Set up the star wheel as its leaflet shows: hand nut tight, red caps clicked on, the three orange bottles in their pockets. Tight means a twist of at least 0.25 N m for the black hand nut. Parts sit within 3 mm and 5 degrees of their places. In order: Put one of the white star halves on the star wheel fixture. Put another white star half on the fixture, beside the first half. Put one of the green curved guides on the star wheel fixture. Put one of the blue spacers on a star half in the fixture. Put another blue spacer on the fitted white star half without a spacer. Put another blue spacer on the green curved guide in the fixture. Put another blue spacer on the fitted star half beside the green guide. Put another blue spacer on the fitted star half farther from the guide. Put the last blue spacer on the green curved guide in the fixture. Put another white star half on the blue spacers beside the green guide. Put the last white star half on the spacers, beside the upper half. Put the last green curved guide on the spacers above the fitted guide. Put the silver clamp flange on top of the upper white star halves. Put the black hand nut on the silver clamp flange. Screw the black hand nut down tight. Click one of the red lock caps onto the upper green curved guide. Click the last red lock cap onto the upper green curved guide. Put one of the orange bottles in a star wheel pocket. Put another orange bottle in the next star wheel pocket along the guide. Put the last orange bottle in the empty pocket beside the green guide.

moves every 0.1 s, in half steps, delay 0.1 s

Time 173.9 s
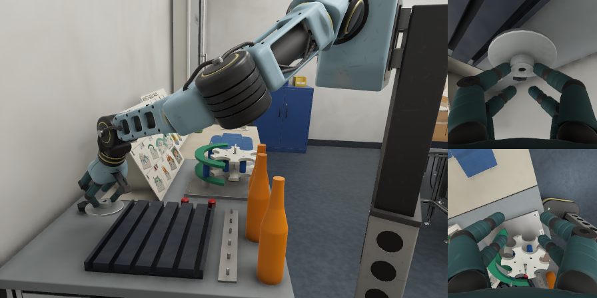C517 R530560573504600502592497462045t519469631i519531631m481531631r481469631e602484577 L426592430465587536427499432026t519521631i519478631m481484630r481516630e502518367

L589420589502536499500t500491498i500514496m500506498r500494498
L588422591502534499500t500490497i500515495m500505498r500495498
L588424591501534497500t500491497i500514496m500502499r500498499
L591434592501536497500t500493498i500511497m500498501r500502501
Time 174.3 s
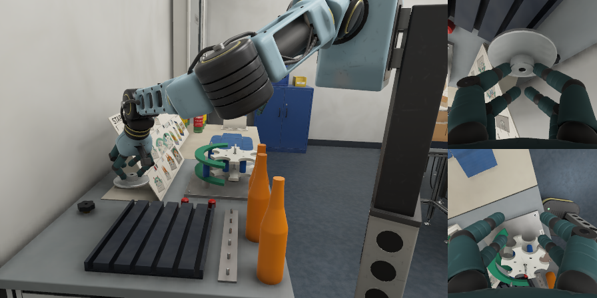C517 R530560573504600502592497462045t519469631i519531631m481531631r481469631e602484577 L440579445473587542415499447025t519520631i519479631m481491628r481510628e502514364

L593450596502536499500t500495499i500509498m500495502r500505502
L596468599502536499500t500496499i500508498m500494502r500506502
L600482602500534500500t500497499i500507498r500505502
L601492603500534500500i500506498m500496501r500504501
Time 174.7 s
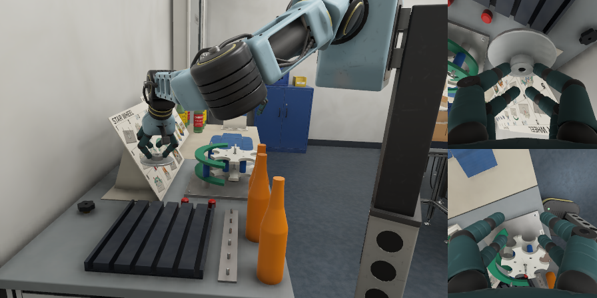C517 R530560574504600502592497462045t519469631i519531631m481531631r481469631e602484577 L454571461482587547407500464026t519521631i519478631m481488629r481513629e500516368

L602496603500534500500t500496499i500507498m500498501r500502501
L603496604502534499500t500494498i500510497m500502499r500498499
L601496603502534499500t500492497i500512496m500505498r500495498
L601496603502534499500m500506498r500494498
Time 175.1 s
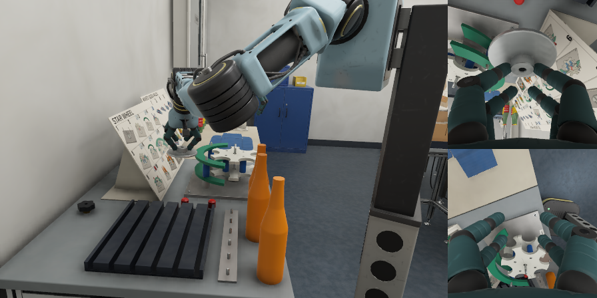C517 R530560574504600502592497462045t519469631i519531631m481531631r481469631e602484577 L470570478491587549402500483026t519521631i519479631m481485630r481516630e498523378

L601498603500534500500t500491497i500514495m500505498r500495498
L601496603500534500500m500504499r500496499
L602496603500534500500
L602496601502534499500t500491498i500514496m500501500r500499500
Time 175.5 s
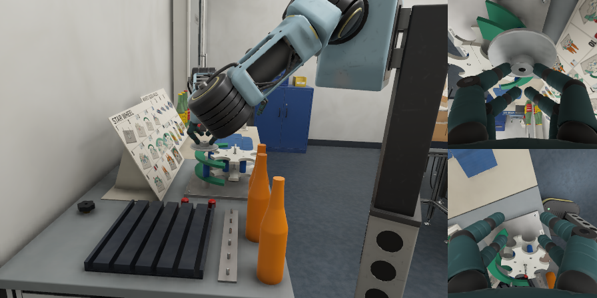C517 R530560574503600502592497462045t519469631i519531631m481531631r481469631e602484577 L487570496501587550400500502025t519520630i519479631m481491627r481510628e497529393

L602498601502534499500t500492498i500513496m500499500r500501500
L595500597503532501500i500512497m500498501r500502501
L587504588501530502500t500494498i500510497m500496501r500503501
L569508567500524500500t500494499i500509498m500496502r500504502
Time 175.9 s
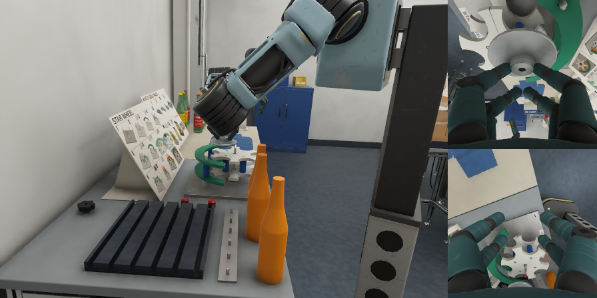C517 R531560574503600502592497462045t519469631i519531631m481531631r481469631e602484577 L503570513511587549402500521025t519520631i519479631m481492627r481510628e498532410

L546510543t500495499i500508498m500496502r500504502
L524510520502508499500
Lm500498501r500503501
L504502498t500496499i500507498m500497500r500503500
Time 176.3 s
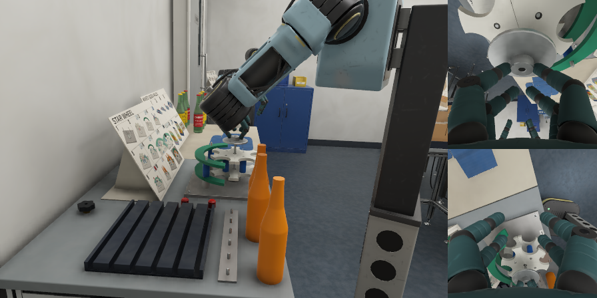C517 R531560574503600502592497462045t519469631i519531631m481531631r481469631e602484577 L512572523516587547405500531026t519520631i519478631m481488629r481513629e500532420

Lt500497499i500506498m500496500r500504500
Li500505499m500496501
Lt500496499i500507498m500500501r500500499
Lt500492498i500512497m500506499r500494499
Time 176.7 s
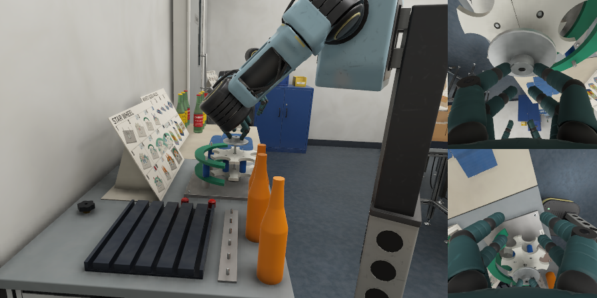C517 R531560574503600502592497462045t519469631i519531631m481531631r481469631e602484577 L512572523516587547405500532026t519521631i519478631m481484630r481517630e500532420

Lt500490497i500516495m500510496r500490497
L499498494r500492498
L497498495t500493498i500512497m500502499r500498500
L497498495t500495498i500509497m500496501r500504501
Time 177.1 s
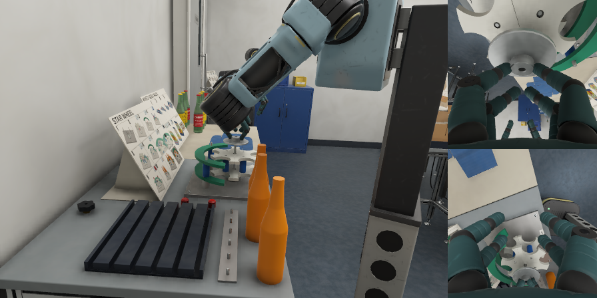C517 R531560574503600502592497462045t519469631i519531631m481531631r481469631e602484577 L512572523516587548405500532025t519520631i519479631m481491627r481510628e500532420

Lt500496499i500507498m500493503r500507502
Lt500497499i500506498m500493502r500507502
Lt500496499r500504501
Lt500494499i500509498m500501500r500499500
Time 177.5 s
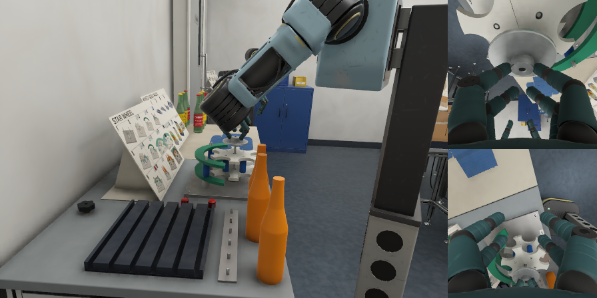C517 R531560574503600502592497462045t519469631i519531631m481531631r481469631e602484577 L512572522516586548405500532026t519521631i519479632m481487629r481514629e500532420

Lt500492497i500512496m500505498r500495498
L502500495t500491498i500514496m500507498r500493498
L502504495t500492498i500512496m500504499r500496499
L502514495t500494498m500501500r500499500
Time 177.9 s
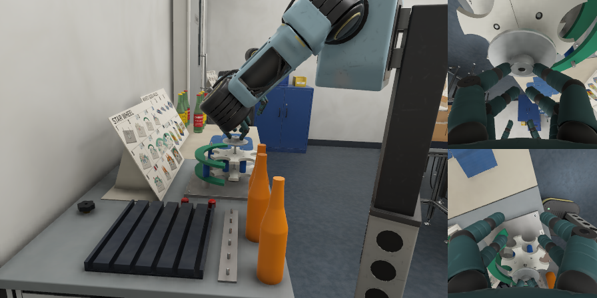C517 R531560574503600502592497462045t519469631i519531631m481531631r481469631e602484577 L512572522516586548405500532025t519520631i519479631m481490628r481511628e500532420

L502522495t500495498i500509497m500497501r500503501
L502532495t500496499i500507498m500495502r500505502
L501536497t500497500i500506499m500494502r500506502
L501540497t500496499i500507498m500497501r500504501
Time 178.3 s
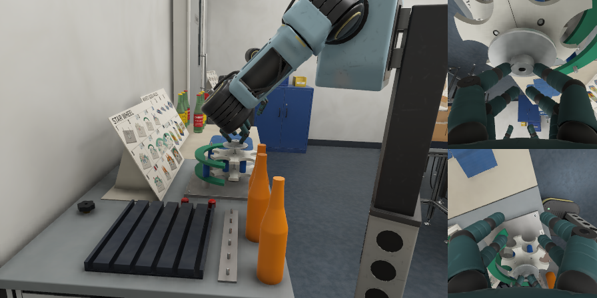C517 R531560574503600502592497462045t519469631i519531631m481531631r481469631e602484577 L512577522516587548405500532026t519521631i519479631m481488629r481513629e501533419

L501540497t500495499r500501500
L500528496i500506498m500499500r500501500
L502516495t500496499
hold
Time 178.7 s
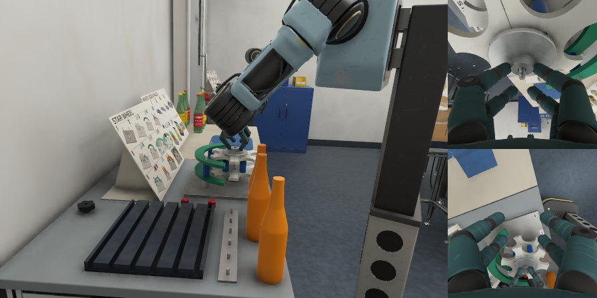C517 R531560574503600502592497462045t519469631i519531631m481531631r481469631e602484577 L512583522516586548405500532026t519521631i519478631m481485630r481516630e502534419

L501500497i500507498
Lt500495499i500508498m500501500r500499500
hold
R501496497 L501500497t500497499i500505499
R501488497 L501502497t500500499i500501500m500499500r500501500
R501476497 Lt500502500i500498500m500497500r500503500
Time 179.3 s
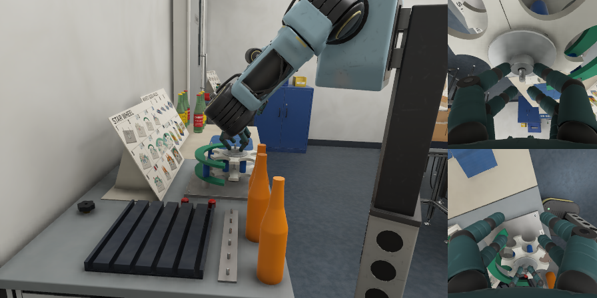C517 R531560574503600502592497462045t519469631i519531631m481531631r481469631e602484577 L512583522516587548405500532026t519521631i519478631m481486630r481515630e503535419

R501460497 L501500497t500504500i500496500m500495500r500505500
R501454497 L501492497t500509500i500491499m500488500r500511500
R501458497 L501480497t500510500i500488499m500487501r500512501
R503470497 L501458497t500507500i500493500m500489501r500510501
